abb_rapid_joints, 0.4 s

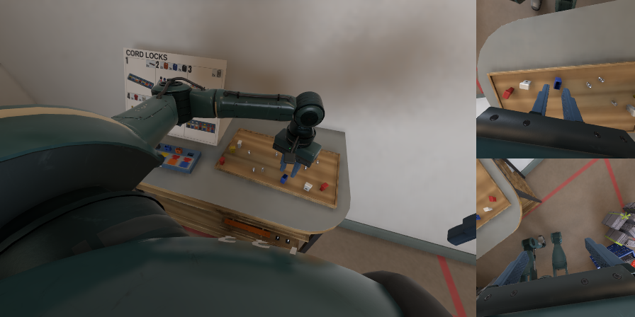R joints 98 50 -76 125 -74 103 -103, 343 -176 1032, 0 0 -100, 0 -100 0, 110. L joints 70 38 -79 100 75 -91 59, 456 156 840, -1 0 -100, 1 100 0, 25. Torso joints 354. Base. Head 40 48. Camera 90 50 1280, 52 43 -74, 64 -77 0
T_ROB_R: MoveAbsJ [98.5,50.4,-76.1,124.9,-73.6,103.4,-102.9], vmax, fine, tool0;
T_ROB_R: g_MoveTo 110.0;
T_ROB_L: MoveAbsJ [70.2,38.5,-78.7,100.0,75.2,-91.5,59.1], vmax, fine, tool0;
T_ROB_L: g_MoveTo 25.4;
Set_torso [354.1];
Set_base [0.0,0.0,0.0];
Set_head [39.6,48.0];

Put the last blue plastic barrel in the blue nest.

T_ROB_L: MoveAbsJ [69.4,38.1,-79.1,99.5,74.3,-90.6,59.3], vmax, fine, tool0;
